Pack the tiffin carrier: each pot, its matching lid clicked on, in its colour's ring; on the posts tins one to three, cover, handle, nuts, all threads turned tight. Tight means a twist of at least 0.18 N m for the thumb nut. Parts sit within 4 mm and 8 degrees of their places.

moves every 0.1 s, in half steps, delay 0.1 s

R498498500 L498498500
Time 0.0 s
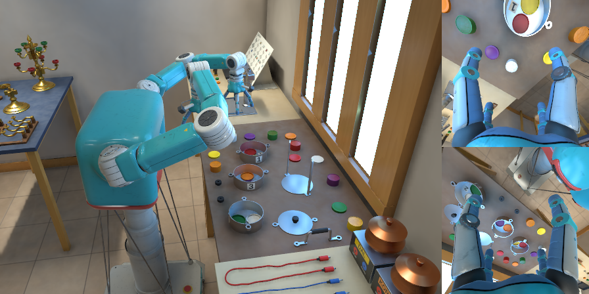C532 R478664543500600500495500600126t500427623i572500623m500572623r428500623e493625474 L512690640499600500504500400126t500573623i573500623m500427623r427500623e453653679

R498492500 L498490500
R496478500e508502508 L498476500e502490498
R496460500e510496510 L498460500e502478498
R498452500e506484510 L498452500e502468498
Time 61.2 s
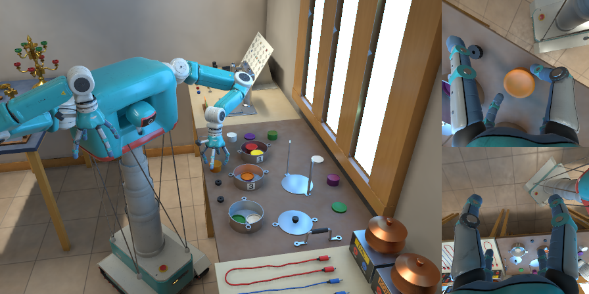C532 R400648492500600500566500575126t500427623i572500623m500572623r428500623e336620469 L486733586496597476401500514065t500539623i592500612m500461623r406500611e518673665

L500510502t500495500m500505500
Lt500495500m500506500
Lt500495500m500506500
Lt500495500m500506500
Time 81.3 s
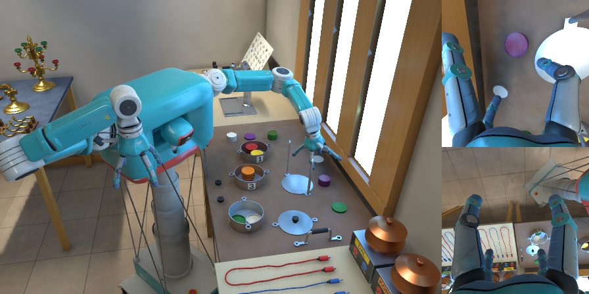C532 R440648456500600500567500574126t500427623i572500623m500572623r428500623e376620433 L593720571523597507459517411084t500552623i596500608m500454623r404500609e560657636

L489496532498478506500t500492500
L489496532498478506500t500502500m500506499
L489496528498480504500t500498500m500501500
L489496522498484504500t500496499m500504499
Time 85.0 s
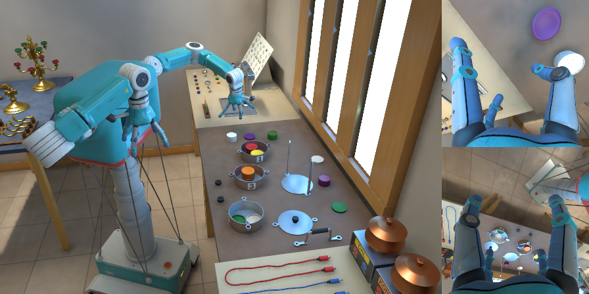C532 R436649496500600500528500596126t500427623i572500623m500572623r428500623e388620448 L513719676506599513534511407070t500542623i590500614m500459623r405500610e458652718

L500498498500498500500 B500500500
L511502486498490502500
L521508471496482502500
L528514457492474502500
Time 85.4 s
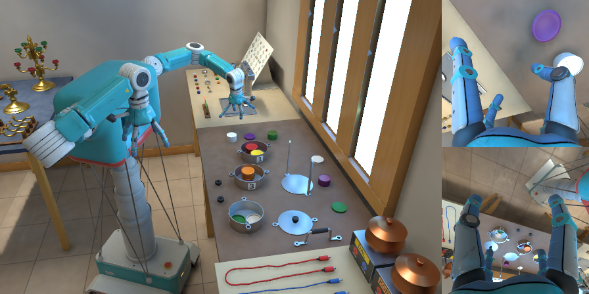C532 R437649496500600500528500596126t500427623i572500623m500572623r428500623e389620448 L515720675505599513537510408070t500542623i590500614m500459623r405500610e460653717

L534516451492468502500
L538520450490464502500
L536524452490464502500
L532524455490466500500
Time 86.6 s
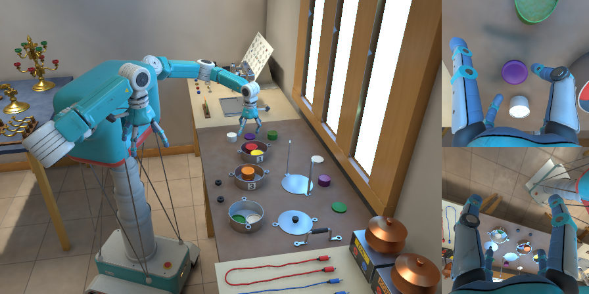C532 R436649496500600500528500596126t500427623i572500623m500572623r428500623e389620448 L528732656500600500579500438070t500542623i590500614m500459623r405500610e472669701

L502532502500498500500
L502536502
L502528502t500496500i506500495m500504500
L498522500t500495500m500505500
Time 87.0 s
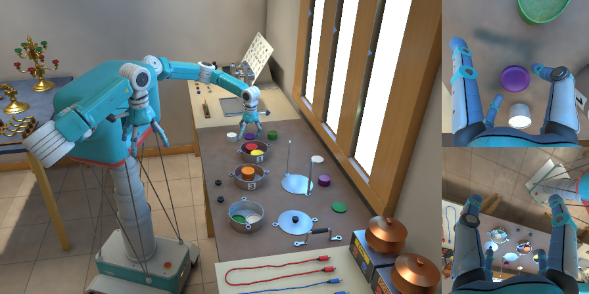C532 R436649496500600500528500596126t500427623i572500623m500572623r428500623e389620448 L529738656500600500579500439070t500542623i590500614m500459623r405500610e472671700

L498518500t500495500
L498510500t500495500i503500497m500505500
Lt500495500m500504500
Lt500495500
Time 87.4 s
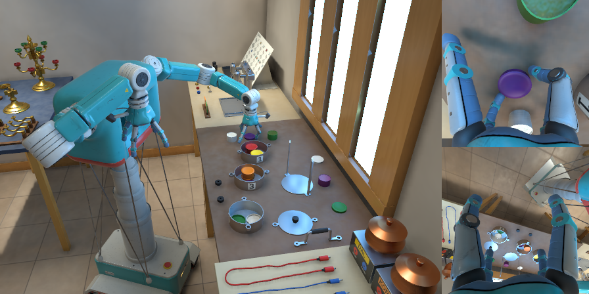C532 R436648496500600500528500596126t500427623i572500623m500572623r428500623e389620448 L529742656500600500579500439059t500536623i595500610m500463623r405500610e472673699

Lt500495500m500504500
Lt500495500m500504500
Lt500499500m500501500
Lt500495498i502500498m500509498r500500499
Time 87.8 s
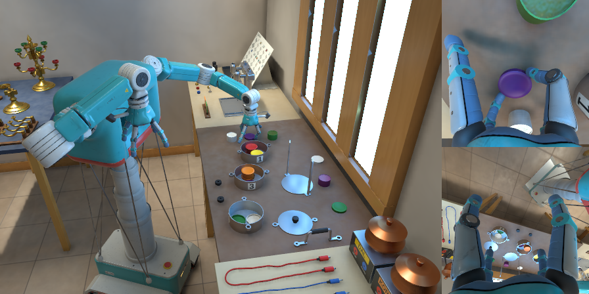C532 R436649496500600500528500596126t500427623i572500623m500572623r428500623e389620448 L529742656500600500579500439054t500532623i593500611m500464623r405500610e472673699

L498500502t500489496i499500501m500517495r502500502
Lt500486495i497500503m500521494r505500504
Li495500504r506500504
L500494500t500486496i495500504m500520494r506500504
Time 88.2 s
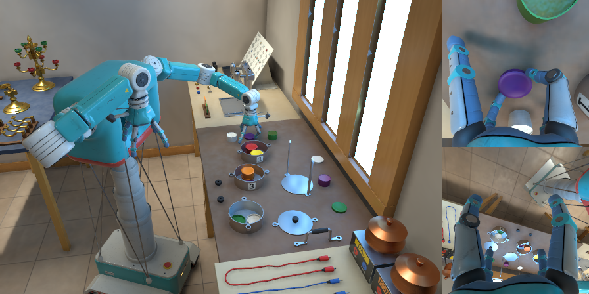C532 R436649496500600500528500596126t500427623i572500623m500572623r428500623e389620448 L529742656500600500579500439051t500531623i591500613m500466622r409500613e472673699

L498474500500498500500i495500503r506500504
L496446498500494500500i496500502r506500504
L492418496500488500500
L488402491500482500500t500486495i495500503r506500503
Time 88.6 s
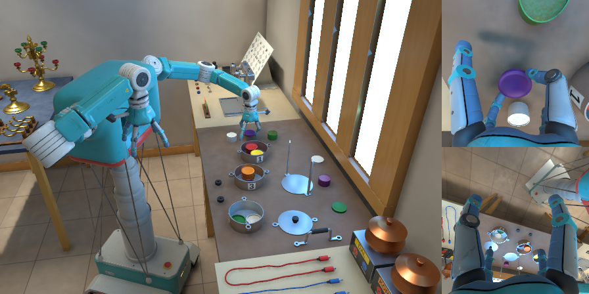C532 R436648496500600500528500596126t500427623i572500623m500572623r428500623e389620448 L528734655500600500581500441051t500531623i585500617m500466622r416500618e472671700

L488394491500480500500i494500503
L486392491500480500500
L486394491500480500500i495500502r504500502
L486394489500478500500i496500502
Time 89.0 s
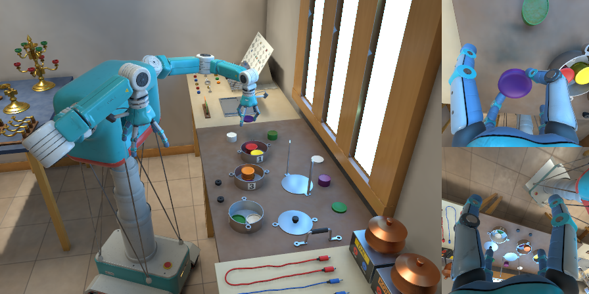C532 R436648496500600500528500596126t500427623i572500623m500572623r428500623e389620448 L526712653500600500589500454051t500531623i579500620m500466622r421500620e473661703

L486396489500480500500
L486400491500482500500
L488418493500484502500e504460498
L490440494500488502500e504462496
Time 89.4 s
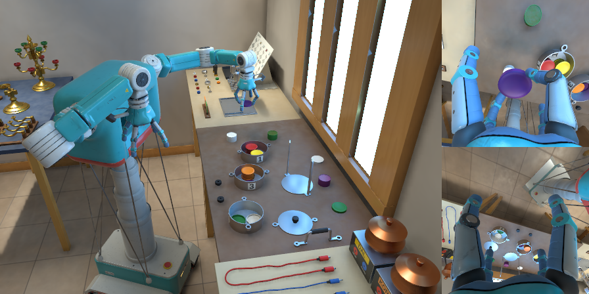C532 R436649496500600500528500596126t500427623i572500623m500572623r428500623e389620448 L524690651500600500595500468051t500531623i576500622m500466622r424500622e474652703

L496468498500494500500e502476498
L498488500
hold
hold
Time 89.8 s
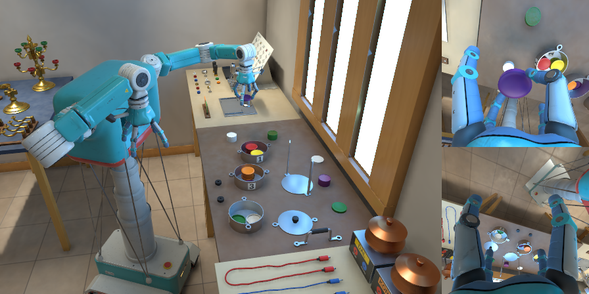C532 R436649496500600500528500596126t500427623i572500623m500572623r428500623e388620448 L523684651500600500596500472051t500531623i576500622m500466622r424500622e475646703

B501500499
B507500492
B517500478
L504500496 B529499461
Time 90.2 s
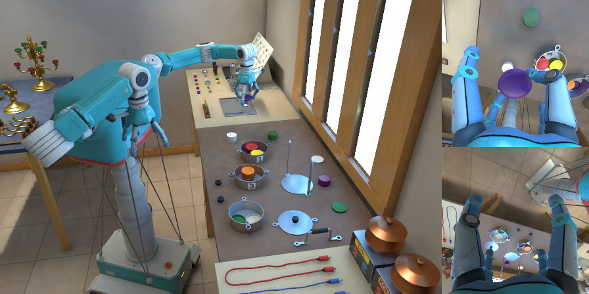C532 R437648495500600500529500596126t500427623i572500623m500572623r428500623e389619448 L525684649500600500596500471051t500531623i576500622m500466622r424500622e477646702

R502500496 B539498445
L504500496 B547496433
B554494426
L502498496 B557492429
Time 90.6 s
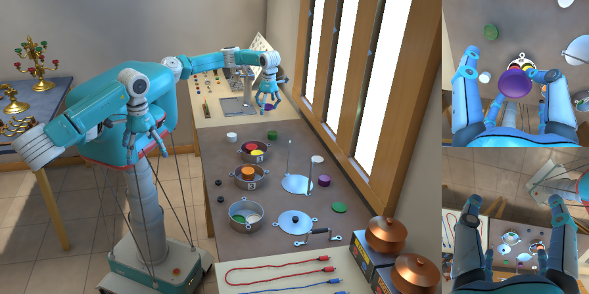C532 R438648483500600500544500590126t500427623i572500623m500572623r428500623e384619444 L550684619500600500590500455051t500531623i576500622m500466622r424500622e506647683

B555492436
B551490448
L496496504 B544489468
R500498500 B534487482
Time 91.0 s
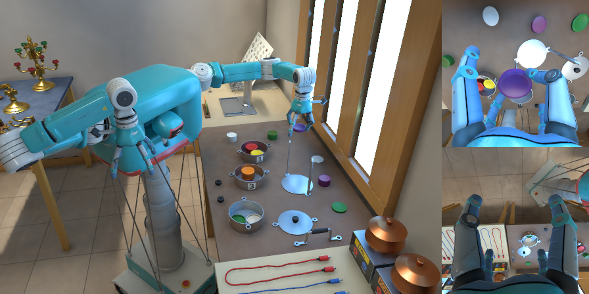C532 R434648466500600500564500577126t500427623i572500623m500572623r428500623e372619441 L576684572500600500577500436051t500531623i576500622m500466622r424500622e549647643

B523486496
R496496506 L496494508 B511485511
hold
hold
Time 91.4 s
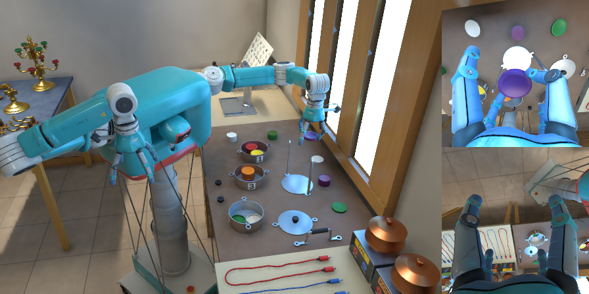C532 R437649460500600500567500575126t500427623i572500623m500572623r428500623e372619439 L582684562500600501574500433051t500531623i576500622m500466622r424500622e562646629

hold
hold
L508504496500482500500 B500500500
L518512495500462500500
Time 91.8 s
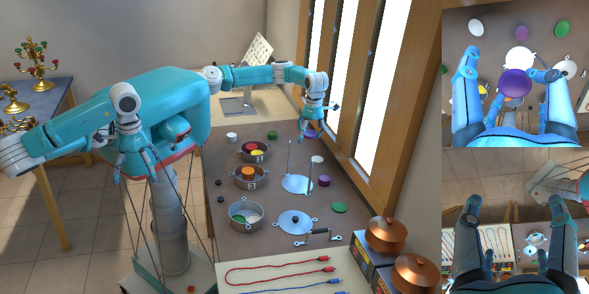C532 R438649460500600500566500575126t500427623i572500623m500572623r428500623e374619437 L582685563500600500576500435051t500531623i576500622m500466622r424500622e560646631

L527518489500446500500
L533522485500436500500
L535528484500432500500
R498498502 L535534484500430498500
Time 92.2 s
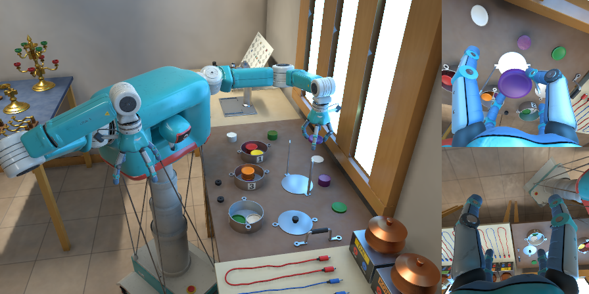C532 R438649460500600500566500575126t500427623i572500623m500572623r428500623e375619437 L588689561500600500594501466051t500531623i576500622m500466622r424500622e561649627

L535542484498428498500
L533554485498432500500
L529574487500442500500
L522592491500456500500
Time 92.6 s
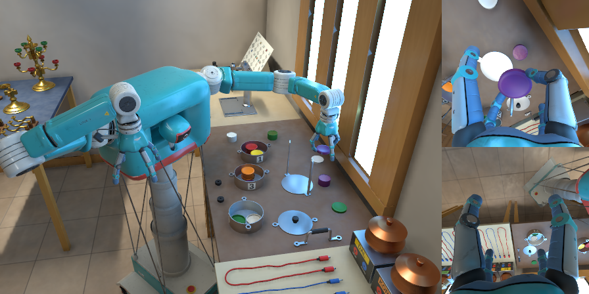C532 R438649460500600500566500575126t500427623i572500623m500572623r428500623e374619437 L596701557499600500597501524051t500531623i576500622m500466622r424500622e562653621

L512598497500476498500
R498496502 L504596500
L500578500
L498556500
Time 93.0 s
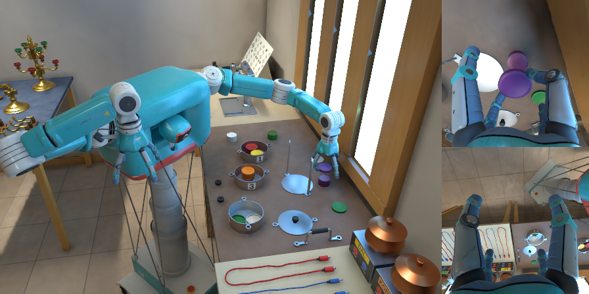C532 R438648461500600500566500575126t500427623i572500623m500572623r428500623e374619437 L599722556500600501592500539051t500531623i576500622m500466622r424500622e561663618

L498526500
L498506502
hold
hold
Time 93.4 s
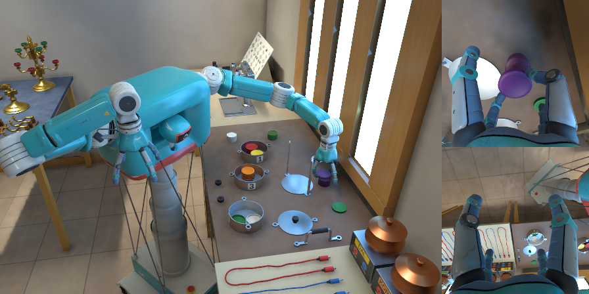C532 R438648460500600500566500575126t500427623i572500623m500572623r428500623e374619437 L599728556500600500592500538051t500531623i576500622m500466622r424500622e560667617

hold
hold
hold
hold
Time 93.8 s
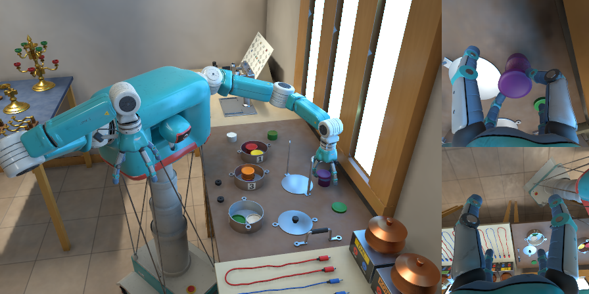C532 R438648460500600500566500575126t500427623i572500623m500572623r428500623e374619437 L599728556500600500592500538051t500531623i576500622m500466622r424500622e560667617

hold
L507504512
L517512523
L515520521
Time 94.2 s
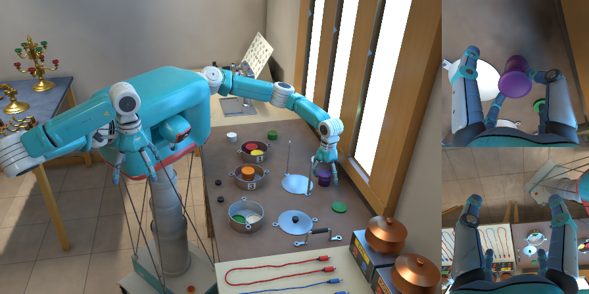C532 R438648460500600500566500575126t500427623i572500623m500572623r428500623e374619437 L599728557500600500592500538051t500531623i576500622m500466622r424500622e560667617

L506522510
L500520502500502500500
L498514502t500489496m500515496
R500498502 L498506502500500500500t500496499m500505499
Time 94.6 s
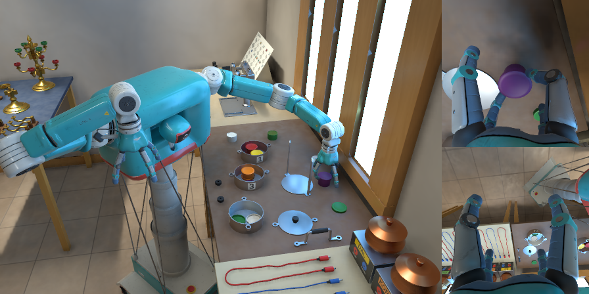C532 R438648460500600500566500575126t500427623i572500623m500572623r428500623e374619437 L601734559500600500593500538051t500531623i576500622m500466622r424500622e559669618

Lt500501500m500499500
Lt500502500m500498500
Lt500503500m500497500
Lt500504500m500497500
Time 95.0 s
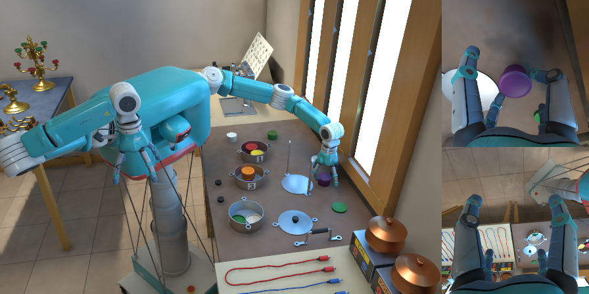C532 R438649461500600500566500575126t500427623i572500623m500572623r428500623e374619437 L601735560500600500593500538055t500532623i576500622m500464623r424500622e559669618

Lt500507500i510500495m500495500r490500495
Li512500494m500497500r487500493
Li514500491r485500490
Li512500491r489500492
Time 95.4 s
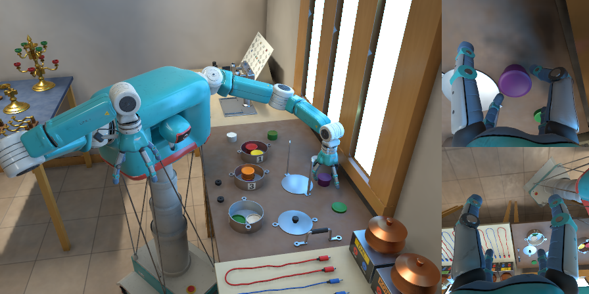C532 R438649461500600500566500575126t500427623i572500623m500572623r428500623e374619437 L601735560500600500593500538066t500539623i585500617m500460623r414500617e559669617

hold
Li507500494r494500495
Lr497500497
Lr498500498
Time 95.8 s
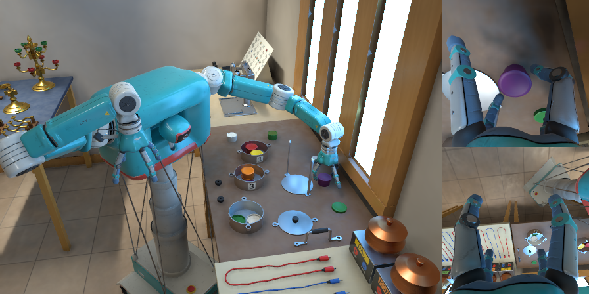C532 R438649461500600500566500575126t500427623i572500623m500572623r428500623e374619437 L601735560500600500593500538067t500540623i592500612m500460623r406500610e559669617

Lr498500498
Li503500497
Li503500497r499500499
L498494500
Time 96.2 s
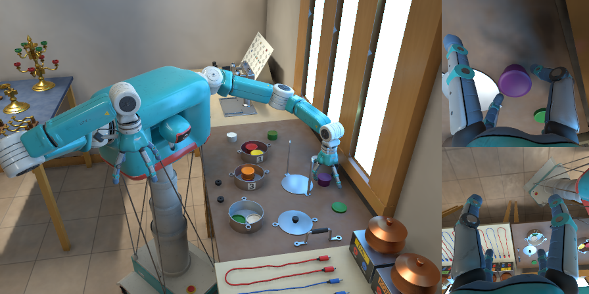C532 R438649461500600500566500575126t500427623i572500623m500572623r428500623e374619437 L601735560500600500593500538067t500540623i594500611m500460623r404500609e559669617

L490480498
L480466493
L463474484
L453494480
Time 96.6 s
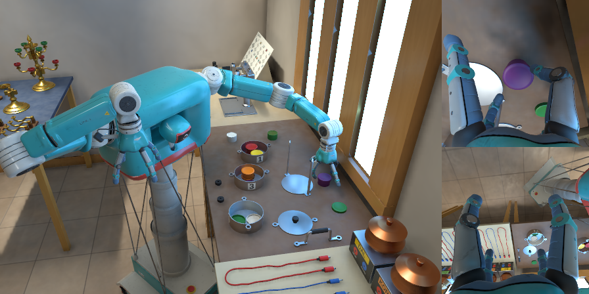C532 R438649461500600500566500575126t500427623i572500623m500572623r428500623e374619437 L598730558500600500593500538067t500540623i594500611m500460623r404500608e559668619

L463514484
L482524491
L494528498
L496528502
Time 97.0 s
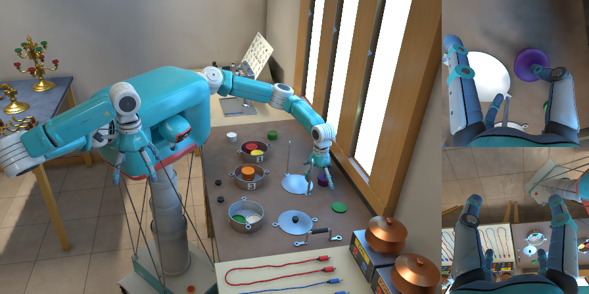C532 R438648461500600500566500575126t500427623i572500623m500572623r428500623e374619437 L592733555501600500592499538066t500539623i594500611m500460623r404500608e559669619

L496528502t500501501
L496522502t500502501m500499500
L498500502
L502478502496502506500t500503502
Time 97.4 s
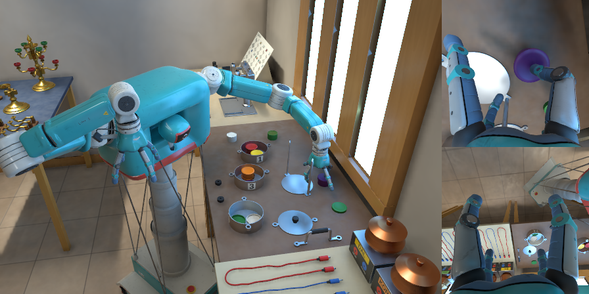C532 R437649461500600500566500575126t500427623i572500623m500572623r428500623e374619437 L592734555503600501592497538067t500540622i594500611m500460623r404500608e559670619

L514472507488500501500
L524478511480500495500t500500501
L527492513478500493500t500499500m500499501
L532496511478500493500
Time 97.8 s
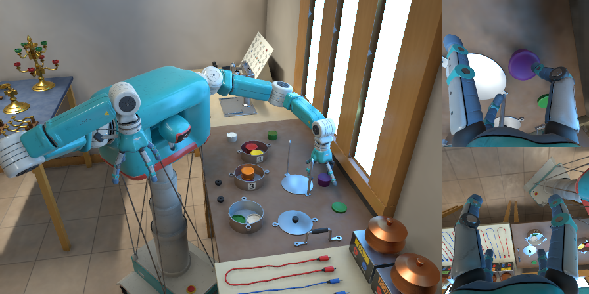C532 R438648461500600500566500575126t500427623i572500623m500572623r428500623e374619437 L596730556504600491593500538070t500542624i594500611m500459623r404500608e559668623

L528498509480500493500t500499499
L522498509482500493500
L512496505490500496500
hold
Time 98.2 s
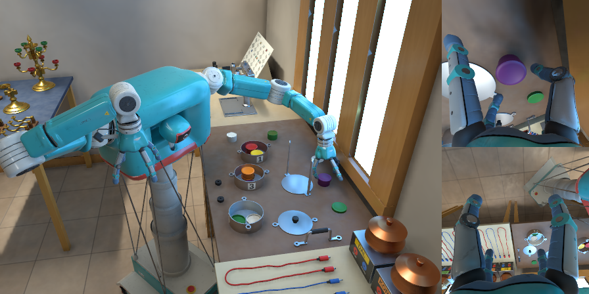C532 R438649461500600500566500575126t500427623i572500623m500572623r428500623e374619437 L601730558508597478592500538069t500541623i594500611m500458623r404500608e558669630

hold
hold
L498512504
L498526506t500496500m500504500
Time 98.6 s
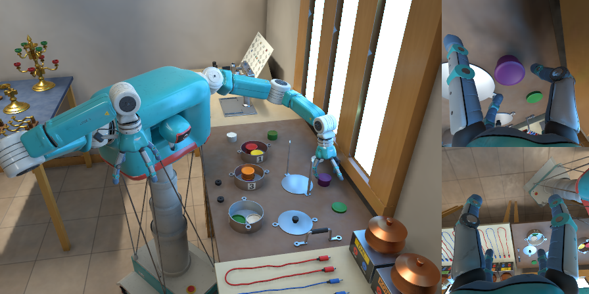C532 R438649461500600500566500575126t500427623i572500623m500572623r428500623e374619437 L602730558509597477593500538069t500541623i594500611m500458623r404500608e558669630

L498528504t500495500m500505500
L500520502t500495500m500505499
L498510500t500495500m500505500
Lt500495500m500505500
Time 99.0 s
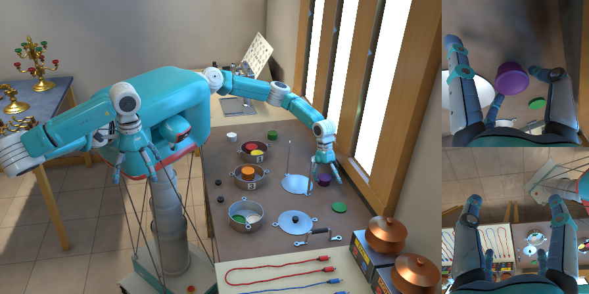C532 R438649461500600500566500575126t500427623i572500623m500572623r428500623e374619437 L602736558509597478592500538060t500536623i594500611m500463623r404500608e557671630

Lt500495500m500505500
L500496502t500495500m500505500
Lt500499500m500501500
Lt500495498i502500499m500509497r502500502
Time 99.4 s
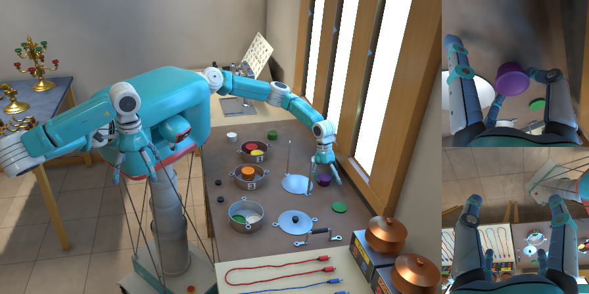C532 R438649461500600500566500575126t500427623i572500623m500572623r428500623e374619437 L601736558509597478593500538052t500532623i594500611m500466624r404500608e557672630

Lt500490496i499500501m500518494r505500504
Lt500486495i496500503m500522492r505500504
Li495500504m500520493r505500504
Lt500486495i495500504m500520493r505500504
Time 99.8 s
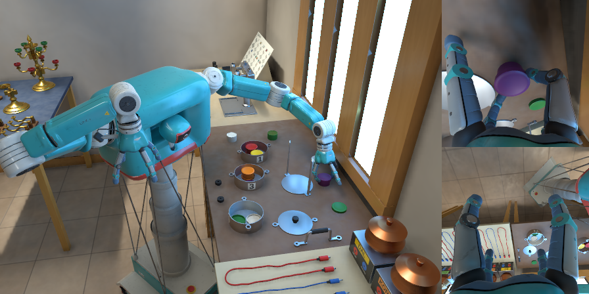C532 R438649461500600500566500575126t500427623i572500623m500572623r428500623e374619437 L602736558509597478592500538049t500531623i592500612m500468623r408500612e557672630

L498492500i495500504r505500504
L496470500500502500500i494500504r506500504
L494442500498506500500i496500503r506500504
L490414500498512500500r506500504
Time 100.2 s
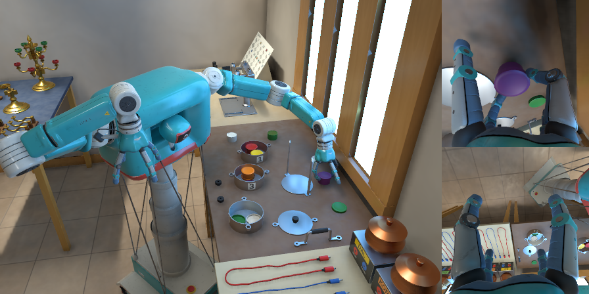C532 R438649461500600500566500575126t500427623i572500623m500572623r428500623e374619437 L601732558509597477593500537049t500531622i586500617m500468623r414500616e557671630

L484396499500518500500i498500501r506500503
L482388497500520500500i499500500
L482388499500520500500
L482386499500520500500i497500501r504500502
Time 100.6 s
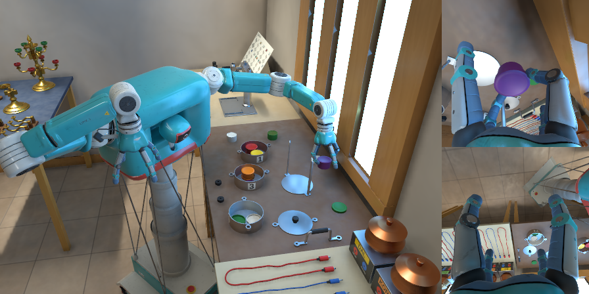C532 R438649461500600500566500575126t500427623i572500623m500572623r428500623e374619437 L599713558506597476596500526049t500531622i583500618m500468623r420500620e559661633

L480390499500522500500i495500503r504500502
L474392495500532500500i494500503
L464398492502544500500
L455424486500556500500
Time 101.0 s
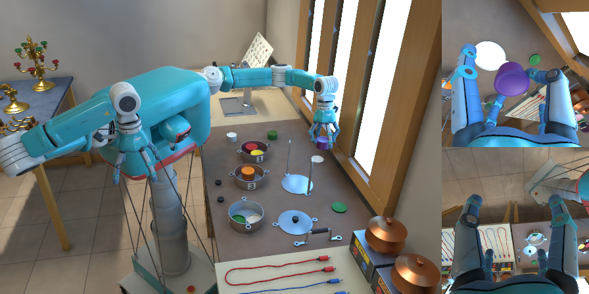C532 R438649461500600500566500575126t500427623i572500623m500572623r428500623e374619437 L593687557501597475600500503049t500531622i579500620m500468623r424500622e560651633

L447450482500568500500i497500501
L443470479500574500500
L443484481500572500500
L441492481500574500500
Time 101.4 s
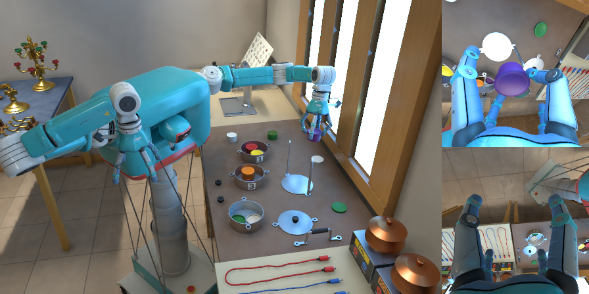C532 R438649461500600500566500575126t500427623i572500623m500572623r428500623e374619437 L582677553489597478589500454049t500531622i575500622m500468623r424500622e561647629

L441496481500574500500
L443498485500574500500e503494476
L442498489502572500500e503480478
L440498493502572500500e503474478
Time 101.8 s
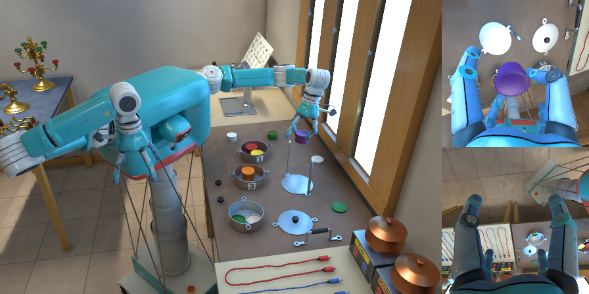C532 R438648460500600500566500575126t500427623i572500623m500572623r428500623e374619437 L569677549479597487550500414049t500531622i575500622m500468623r424500622e562647623

L440498497500574502500e503474484
L440496501500574502500e499470486
L440496507500572500500e501480484
L439496511498572500500e499480488
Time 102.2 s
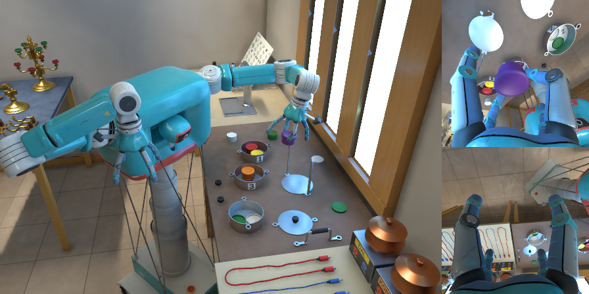C532 R438648461500600500566500575126t500427623i572500623m500572623r428500623e374619437 L555677549475597501497501400049t500531622i575500622m500468623r424500622e562641619

L439498513500574500500e499476488
L441496513500572500500e497468484
L439496515500572500500e497472484
L439498517500572500500e497476482
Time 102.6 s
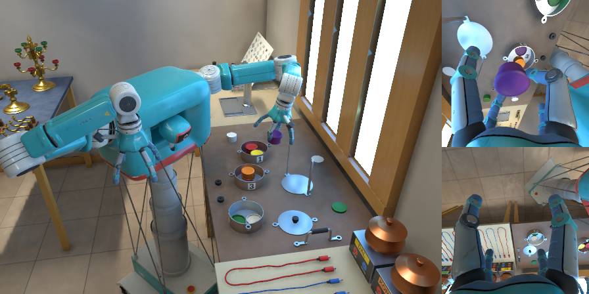C532 R438649460500600500566500575126t500427623i572500623m500572623r428500623e374620437 L543677552480597514445500417049t500531622i575500622m500468623r424500622e562636616

L439500517500574500500e499488478
L439510515500574500500e499496472
L439526515500570502500e497492472
L447552514500562502500e499508472
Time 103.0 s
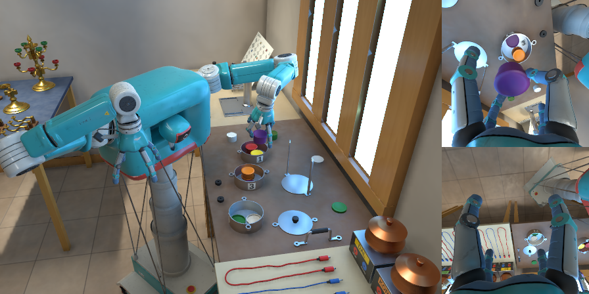C532 R438648461500600500566500575126t500427623i572500623m500572623r428500623e374619437 L531678555489597522412500453049t500531622i575500622m500468623r424500622e561633612

L459578512500548500500e503536474
L478598507500528500500e505556480
L492606502e503562488
L498606500
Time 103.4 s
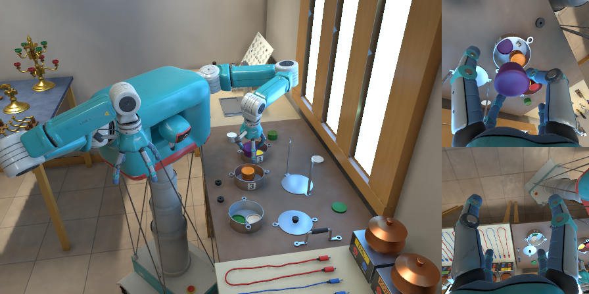C532 R438649461500600500566500575126t500427623i572500623m500572623r428500623e374620437 L523695558497597525401500488049t500531622i575500622m500468623r424500622e562639606

L500602502
L500582502
L500558500
L500530500
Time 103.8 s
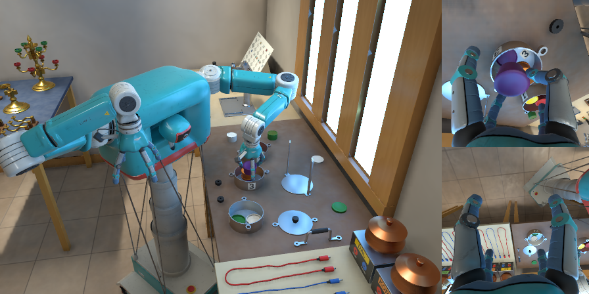C532 R438649461500600500566500575126t500427623i572500623m500572623r428500623e374619437 L522718558496597525401500488049t500531622i575500622m500468623r425500622e562652605

hold
hold
hold
hold
